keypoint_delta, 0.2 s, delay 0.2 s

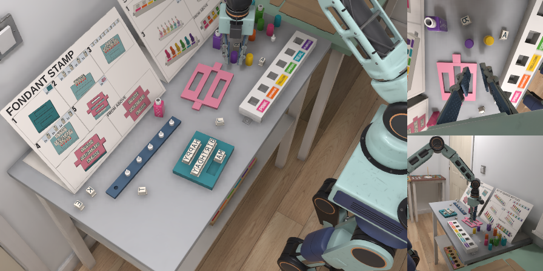R 91 1075 975, 0 100 -1, 100 0 -9, 26. Base. Camera 1156, 0 84 54, 100 0 0

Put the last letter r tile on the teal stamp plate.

R515503585498499497499500505 B500500500
